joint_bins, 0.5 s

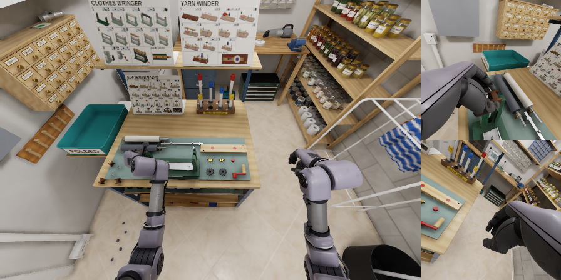R joints 13 21 126 13 -98 17, 490 -356 291, 5 -2 -100, 99 -14 5, 16, tips 15 31 124, 22 63 125, 5 62 125, -11 40 66, -27 38 59. L joints 16 -3 93 -42 -71 102, 594 359 223, 65 0 -76, -3 -100 -2, 23, tips 14 -26 124, 22 -64 125, 5 -63 125, -12 -43 56, -28 -40 51. Torso joints 649. Base. Head 0 55. Camera 232 0 852, 57 0 -82, 0 -100 0

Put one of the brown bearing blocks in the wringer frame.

128 128 128 128 128 128 42 128 128 128 128 128 128 128 128 128 128 128 128 128 128 128 127 128 125 128 131 130 20 128 128 128 128 128 128 128 128 128 128 128 128 128 128 128 128 128 128 128 128 128
